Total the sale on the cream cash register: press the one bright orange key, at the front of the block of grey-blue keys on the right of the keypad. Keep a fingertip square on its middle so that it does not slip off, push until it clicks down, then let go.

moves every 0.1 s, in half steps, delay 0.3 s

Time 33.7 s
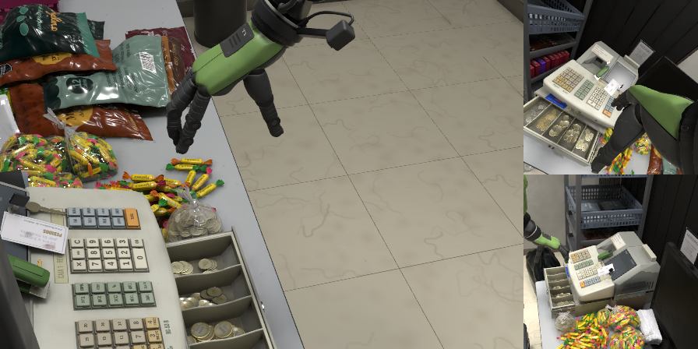C542 R488620407500600500403500474096t515488623i521606624m504606625r487607622e510506446

hold
Rt507504501i500503499m500501500
Rt537527501i501509496m500509499r500504499
Rt558557487i503525486m500522495r499513495
Rt550581467i505530479m500539482r497528485
Rt510587453i505527478m500535479r496531480
Rt485561464i503516485r496521484
Ri501505494
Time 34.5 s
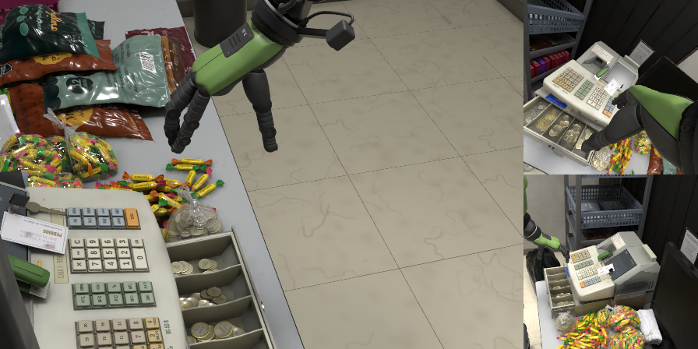C542 R488620407500600500403500474082t565526619i523622617m504623623r487616619e510506446

Rt489509496i499500500m501500500
Rt495494506i493474520m500478515r500489509
Rt492479512i490441528m500425517r503447521
Rt482465511i493420520m501400482r506409498
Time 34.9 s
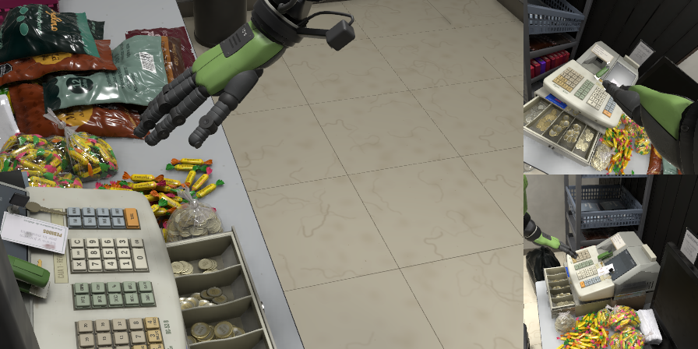C542 R488620407500600500403500474031t562600576i527640601m504651604r483642600e510506446

Rt471457500i497438506m502422455r507415458
Rt472464493m502468456r505454448
Rt481477495i500491498m501494480
Rt492490498i500496499m500499494
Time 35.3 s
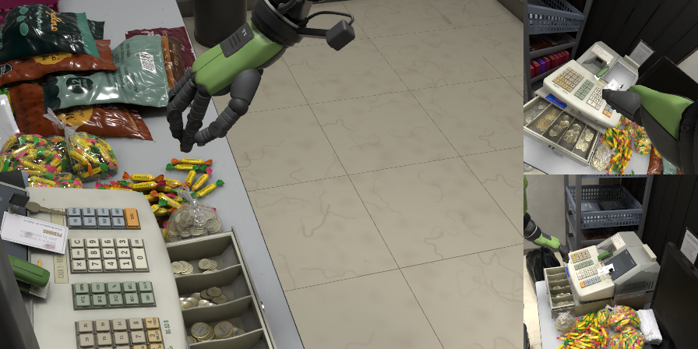C542 R488620407500600500403500474000t546575589i516572629m505559607r487566613e510506446

Rt496498497i501496499r500500496
R499498508498500502500t498498498i501496499m500500499
R496494522495502503500
R493490537492502509500t499499499
